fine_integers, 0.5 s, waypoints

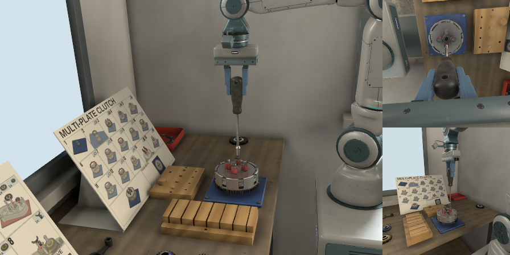R 397 42 1118, 0 0 -100, 100 1 0, 32. Base. Camera 230 1056 1402, 27 -90 -35, -96 -26 -6
39668,4245,111821,-22043,-22351,46,3176,0,0,0

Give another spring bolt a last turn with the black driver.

39767,3941,111721,-22234,-22049,-20,2117,-11,4,3
